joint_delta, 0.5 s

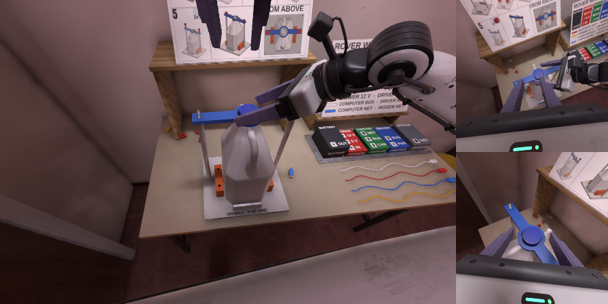R joints 57 64 -43 131 -104 64 18, 472 -140 345, 54 54 -65, 70 -71 -1, 94. L joints 131 8 -78 98 -82 90 75, 402 -78 530, 55 -19 -81, -33 -94 0, 42. Torso joints 371. Base. Head -11 52. Camera 144 -15 613, 61 -12 -78, -20 -98 0

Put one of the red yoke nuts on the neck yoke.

R545537549483595539470500 B500500500
